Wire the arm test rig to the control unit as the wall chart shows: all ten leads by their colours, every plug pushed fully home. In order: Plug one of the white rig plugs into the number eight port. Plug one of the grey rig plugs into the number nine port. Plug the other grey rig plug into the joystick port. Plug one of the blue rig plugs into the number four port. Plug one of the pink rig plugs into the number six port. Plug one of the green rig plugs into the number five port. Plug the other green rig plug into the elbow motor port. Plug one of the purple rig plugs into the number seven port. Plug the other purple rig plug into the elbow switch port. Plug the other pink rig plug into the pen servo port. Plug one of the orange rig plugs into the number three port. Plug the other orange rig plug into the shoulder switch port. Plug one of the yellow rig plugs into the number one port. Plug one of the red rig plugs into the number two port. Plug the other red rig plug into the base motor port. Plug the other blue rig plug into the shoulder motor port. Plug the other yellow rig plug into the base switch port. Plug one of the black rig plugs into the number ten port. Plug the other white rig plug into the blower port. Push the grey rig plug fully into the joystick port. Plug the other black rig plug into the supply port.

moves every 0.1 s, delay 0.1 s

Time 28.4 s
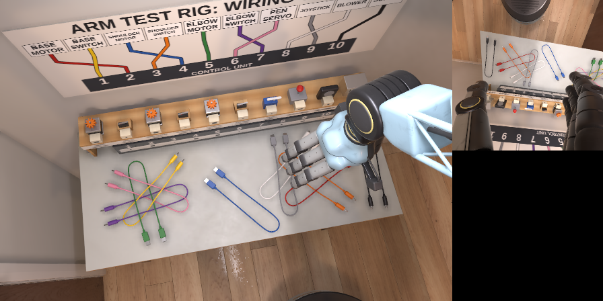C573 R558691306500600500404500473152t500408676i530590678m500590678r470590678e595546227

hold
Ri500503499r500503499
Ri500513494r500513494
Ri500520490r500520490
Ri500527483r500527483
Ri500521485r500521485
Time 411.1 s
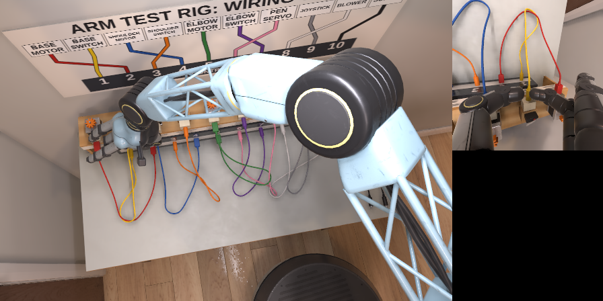C573 R435746329467594494407467484010t500481657i530604673m500514660r470600673e538608300

R531488479502500488500t500491501i500515489m500510500r500515491
R532489479502500487500t500495500i500511492m500506500r500511492
R531489480502499487500t500498500r500508493
R526491483502499489500i500505496r500506495
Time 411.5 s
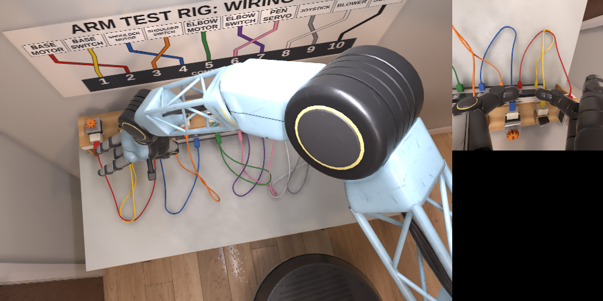C573 R448741320483598497403483483029t500472657i530616665m500525660r470619661e536593291

R520493488502500491500t500500501i500505495r500504497
R511496494i500505495
Ri500505496
R501501500i500508493
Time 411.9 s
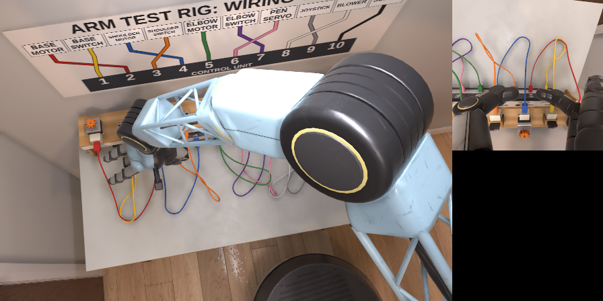C573 R455738316492600500402492483030t500472658i530618663m500525660r470625657e533586284

Ri500505496
Ri500504497
hold
R505500499500497500500
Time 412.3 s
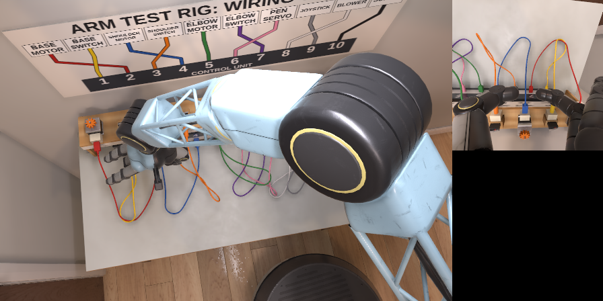C573 R455739316493600499402493483030t500472658i530624657m500525660r470624657e533586283

R515499498500492500500
R529499496500486500500
R542499494501480500500
R552498493501475500500
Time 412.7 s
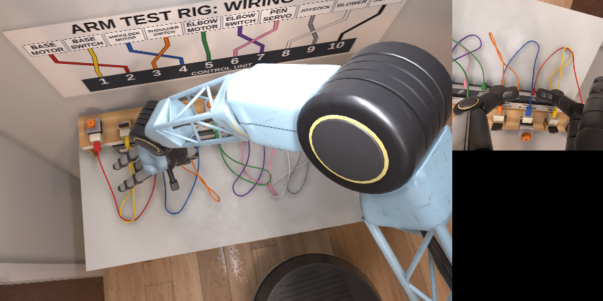C573 R464739314493600499406493467030t500472658i530624658m500525660r470624657e537583285

R560498491501471500500
R565499493502470500500
R566499497501471500500
R566500502501473499500
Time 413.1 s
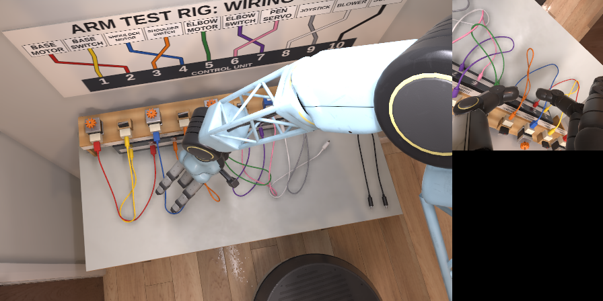C573 R491738311493600499429495430030t500472658i530624658m500525660r470624657e554575289

R566501509501476499500
R565501512501478500500
R564501514501479500500
R565502515501480500500
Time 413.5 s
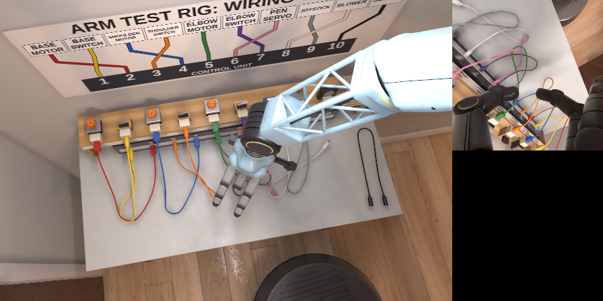C573 R519738315494600499459497409030t500472658i530624658m500525660r470624657e575570294

R563502514500480500500
R560502514501481500500
R558502514501482500500
R556502513501482500500
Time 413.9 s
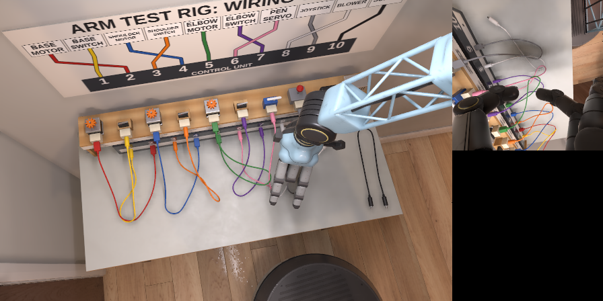C573 R547739321494600499489498401030t500472658i530624658m500525660r470624657e598569297

R556503513501482500500
R555504514501483500500
R550511518501484501500
R543520523501485501500
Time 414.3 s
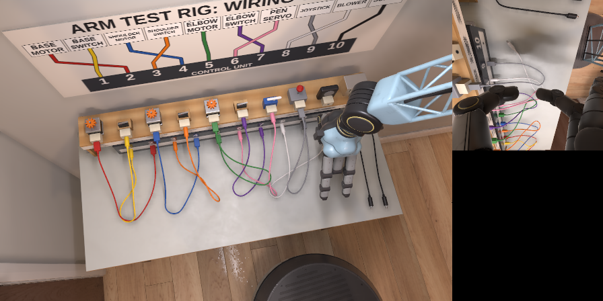C573 R571741327494600499516500401030t500472658i530624658m500525660r470624657e622571297

R531530527501488500500
R518536527501492500500
R508538523501495500500
R504538517502497500500
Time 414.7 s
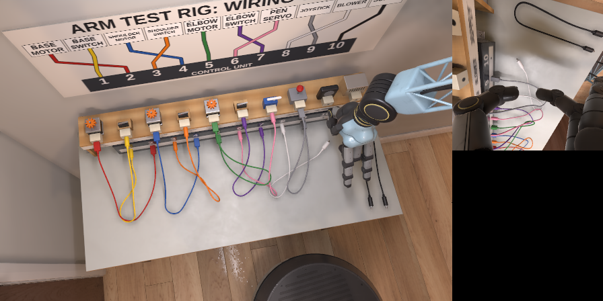C573 R583755338493600498533501405030t500472658i530624658m500525660r470624657e637585303

R501537510
R500535505
R499532502
R500528501
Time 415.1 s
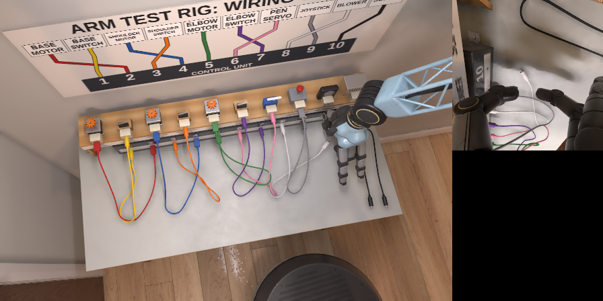C573 R584770342492600499534502406030t500472658i530624658m500525660r470624657e635599311

R499517500
R499506499
hold
hold
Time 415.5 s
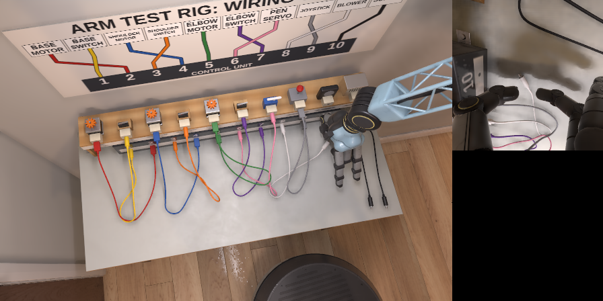C573 R583777342493600500534502406030t500472658i530624658m500525660r470624657e631604314

R498508502499499497500t500501500m500499500
R497516503498499494500t500502499m500498499
R496518503498500493500t500506497i500498502m500491496r500496503
R497516501499500495500t500503500i500501499m500498500r500500499e486515508
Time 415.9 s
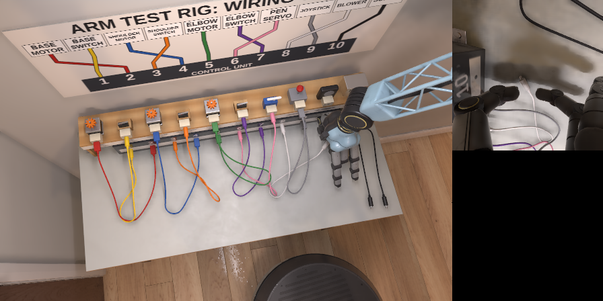C573 R583781343498600498535499406027t500473658i530624658m500524659r470624657e627607316

R499513500t500502499i500500499m500496499r500500499e494512505
R501510500t500507497i500498502m500490496r500496504e494510504
R500505500t500500501i500502498m500501502r500502499e496504502
R499501500i500505496e497502501
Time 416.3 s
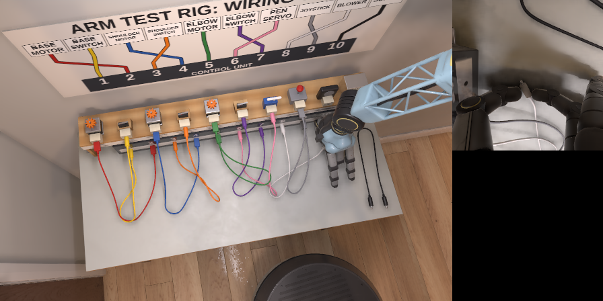C573 R582787343501600497535497406013t500479656i530620661m500515656r470622659e623613319

Re499500500
Rt500501501i500503497m500499501
Rt500505500m500495500
Rt500506500
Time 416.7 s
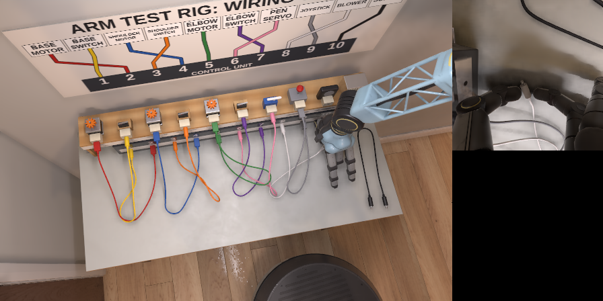C573 R582787343501600497535497406019t500477658i530624657m500519660r470624657e622613319

Rt500505500m500495500
Rt500504500m500495500
Rt500499500m500499500
Rt500503497i500497503m500492495r500497503
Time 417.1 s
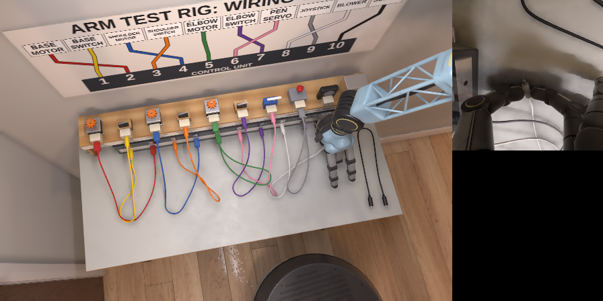C573 R582786343501600497535497406009t500482658i530625657m500515661r470625657e622613319

Rt500508494i500493506m500484490r500493506
Rt500512492i500493506m500480487r500493506
Ri500492506m500483490r500492506
R500499499499501500500t500513493i500492506m500481489r500492506
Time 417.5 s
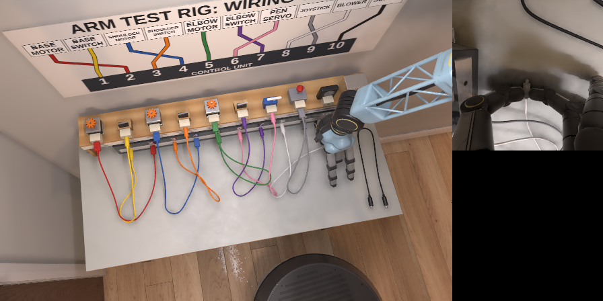C573 R582787343501600497535497406005t500483656i530618662m500511658r470618663e622613319

R502497492498502499500i500492506r500492506
R503495484498503499500t500514493i500492505r500492505
R503494477498504499500i500492505m500480488r500492505
R504495473497506500500i500492505r500494504
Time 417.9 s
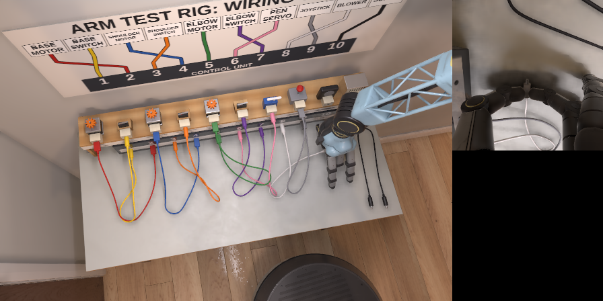C573 R583785339502600495532495405004t500484657i530608670m500512659r470608670e622611318

R504497470497509500500i500492504r500493504
R503499468497511500500r500496502
R500500467497512500500
R499500468497512501500i500495502m500479487r500498501
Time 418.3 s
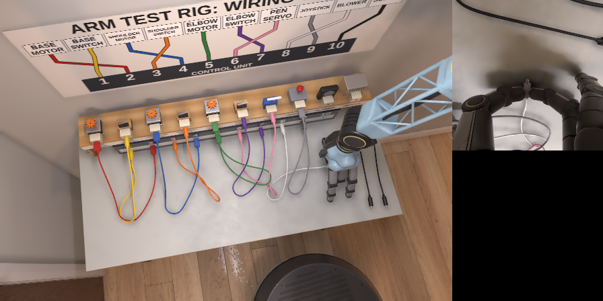C573 R584784325501600491518491402004t500484657i530599674m500512660r470601674e619606317

R498500471497512501500
R497501472498512500500
R494502474498511500500
R493502474498511500500
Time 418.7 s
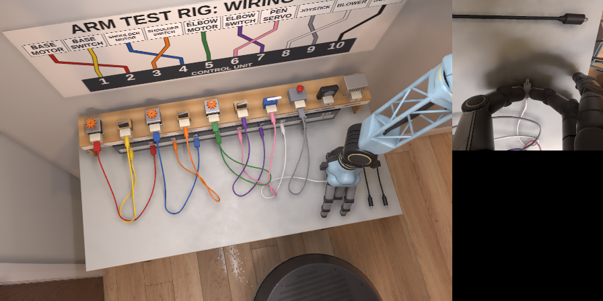C573 R583784312498599488499488401004t500484658i530595676m500512660r470599675e610603317

R494501474498511501500
R494501475498511501500
R495501477498510500500
R496501481498508500500t500510494m500484491r500499500
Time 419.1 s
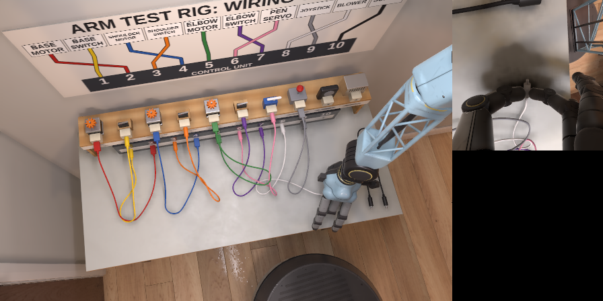C573 R580785301494599486483485403004t500484658i530595676m500512660r470599675e594602316

R497500489499505500500t500503498m500494497
R500499496t500499500m500500501r500501500
R500498499m500501500r500501500
R500497500t500499500
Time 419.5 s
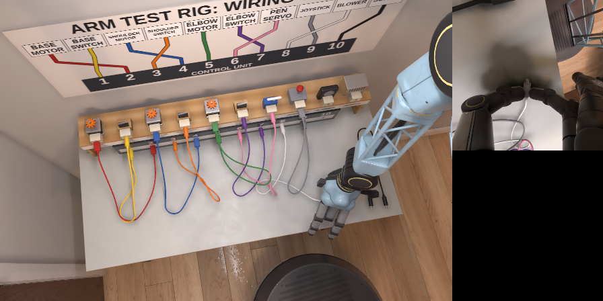C573 R579785298493599486476484404005t500483658i530595676m500512661r470599675e586602316

R500491500501500500500t500499500m500502500
R500485500502500500500t500497500i500510495m500504500r500508495
R500482499502500500500t500494500i500519489m500507500r500514491
R500481499502500499500t500491500i500520488m500510500r500519487
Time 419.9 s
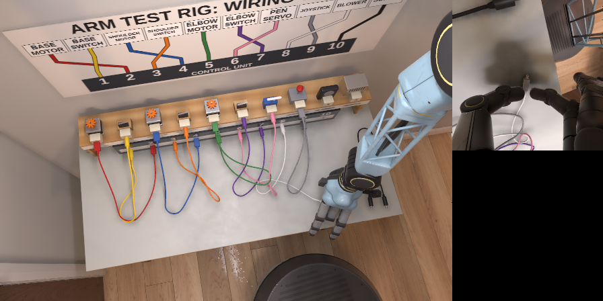C573 R579780298493599488476486404010t500482658i530600674m500515660r470603673e584598314

R500482500502500499500t500491501i500518488m500509500r500515489
R499484500502500499500t500494500i500511492r500511491
R500491500i500507494m500503500
Rr500504497
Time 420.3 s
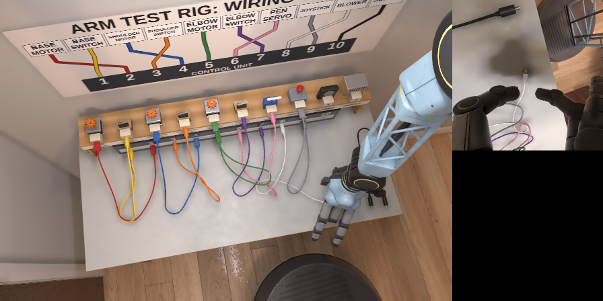C573 R579773298494599491476490403028t500473658i530621660m500525660r470621659e579589308

R501500500i500503498
Rr500501499
hold
Re494500499
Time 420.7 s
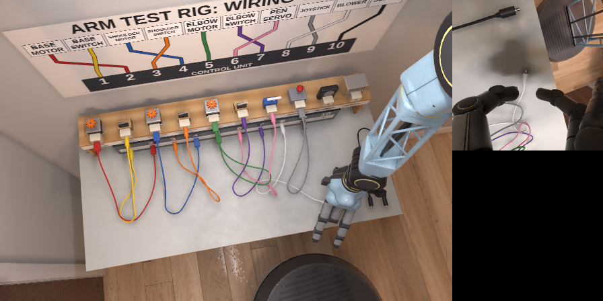C573 R579773297494599491476489403030t500472658i530625657m500525660r470623658e579589308

Rr500504497
Re488501497
Rr500503497e483501496
Re482501496
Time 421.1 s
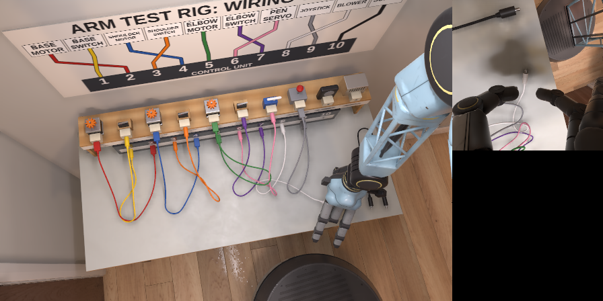C573 R579773297494599490476489403030t500472658i530625657m500525660r470625657e576589307

Re481502496
R503500501500497500500e480503495
R507500501500491501500e486503497
R514499503500485501500
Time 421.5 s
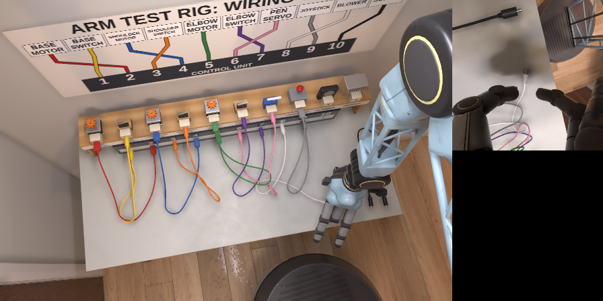C573 R580773298494599490480489403030t500472658i530625657m500525660r470625656e568590306

R521499505500479501500
R526499506499473502500
R530498506499468502500
R532499507499466502500
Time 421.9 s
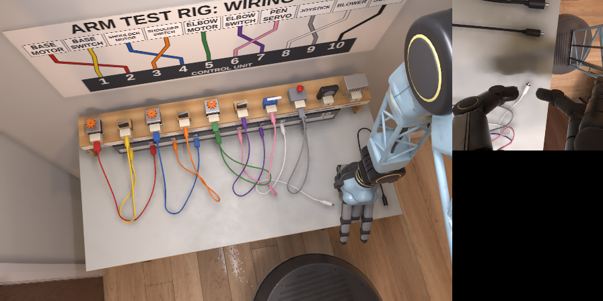C573 R589772300496599488515488402030t500472658i530625657m500525660r470625656e570590307

R533502507499466502500
R531505507498466501500
R530507507498468501500
R527507505498470501500
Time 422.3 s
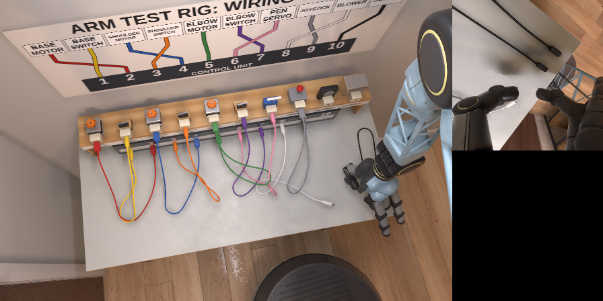C573 R604774303500599484563488424030t500472658i530625657m500525660r470625656e575593309

R526507505499473500500
R522506505499477500500
R515504503499483500500
R509502502500490499500
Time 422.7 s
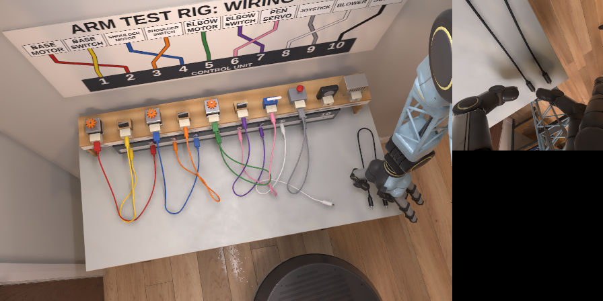C573 R614776305506598483588487454030t500472658i530625657m500525660r470625656e581596312

R504501501500496499500
hold
hold
hold
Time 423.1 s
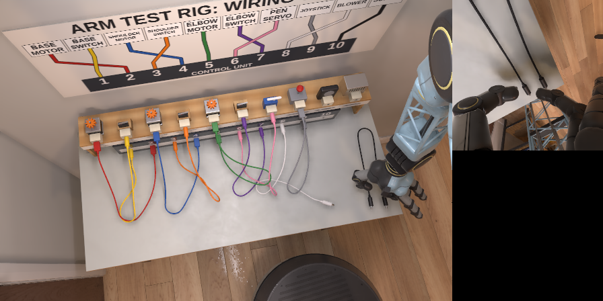C573 R616777305508598483590486459030t500472658i530625657m500525660r470625656e581597313

R500501499500494500500t500503500m500497500
R499503498499487500500t500503499i500499501m500495498r500498502
R498505496498481500500t500501500i500500499m500499500r500500501
R498507496497476500500t500501500i500499500m500498499
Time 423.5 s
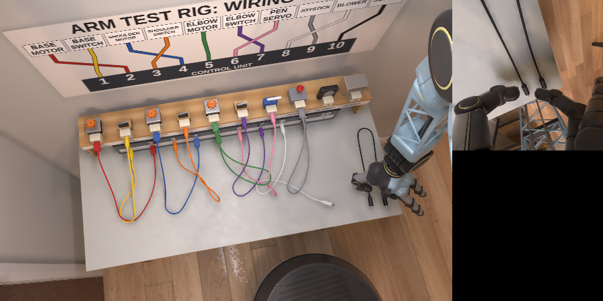C573 R616778304510598483595486472025t500474657i530624657m500522659r470624657e581598313

R498507496497473499500t500505498i500495504m500492497r500497503
R498507495498473499500t500499500i500501499m500500501r500500499
R497507495498475499500t500500501r500501499
R499506496498479499500t500500501m500502502
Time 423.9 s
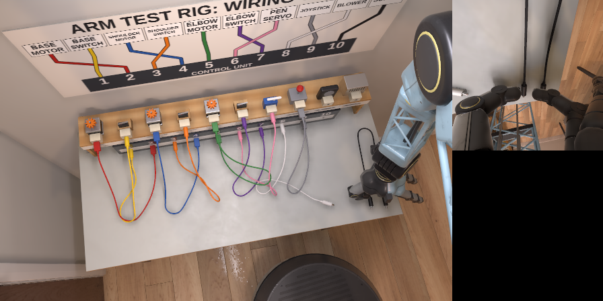C573 R615781302517597485598484512021t500475657i530622658m500519659r470623659e578601314

R498508497499486499500i500501500m500498499
R499510498500493499500t500503499i500499502m500494498r500496503
R501511499t500502500i500500501m500500501r500500499
R500510500m500500501r500501499
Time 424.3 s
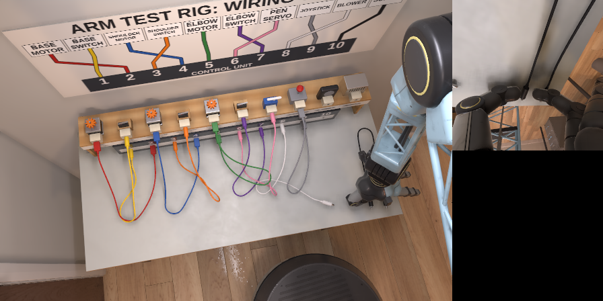C573 R615785301521597487594483530018t500476657i530624657m500518659r470622659e576604315

R499506501500500500500t500504501m500497501
Rt500503501m500495500
R501502501t500503502m500495500
Rt500503502m500495500
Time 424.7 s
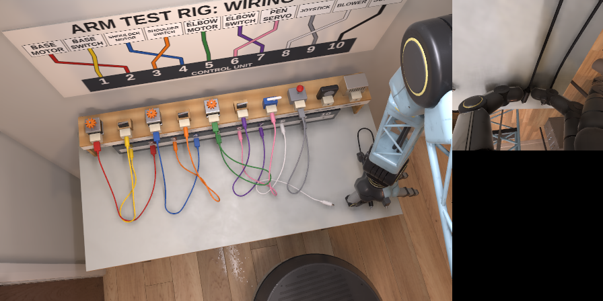C573 R614786301521597487594484530011t500481656i530623659m500515660r470625657e577606316

Rm500495500
Rt500499500m500496498r500499501
Rt500504497i500498502m500488492r500494505
Rt500510494i500494505m500481487r500493506
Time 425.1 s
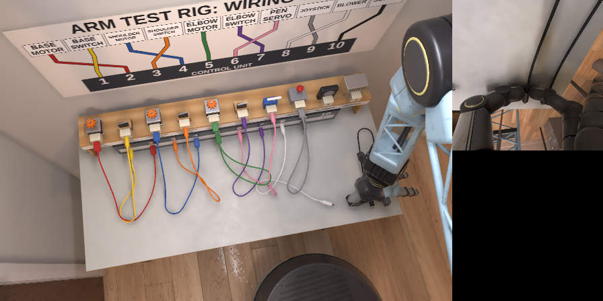C573 R614786301521597487594484530007t500482657i530623659m500512660r470624657e577606316

Rt500511494i500491507m500481488r500492506
Rt500513494i500491507m500480488r500492506
Ri500494504r500492506
Ri500498502r500492505
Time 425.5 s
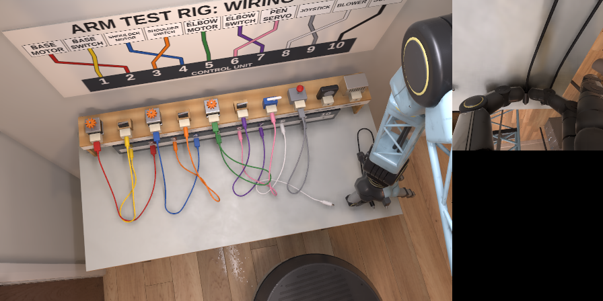C573 R614786301521597487594484530005t500482656i530610669m500511659r470614665e577606316

R501498500t500513493r500492505
R501494500i500501499r500492505
R500487500t500512494i500498501m500481489r500492505
R500482500t500508496i500495503m500486493r500492504
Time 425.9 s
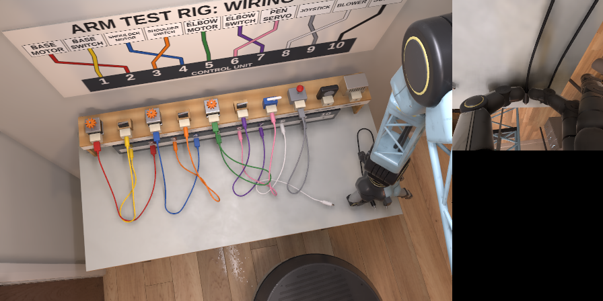C573 R615785301521597487594483530005t500483657i530608670m500511660r470604672e577605315

R500487500t500506497i500494503m500491495r500493504
Rr500495502
Ri500496502r500496502
Ri500496502
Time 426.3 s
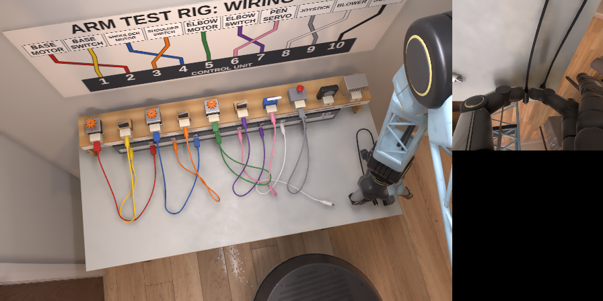C573 R614780302521597487594483530005t500483658i530602673m500511660r470596676e575601313

hold
hold
R498494505500505501500i500497501
R496486511500512501500
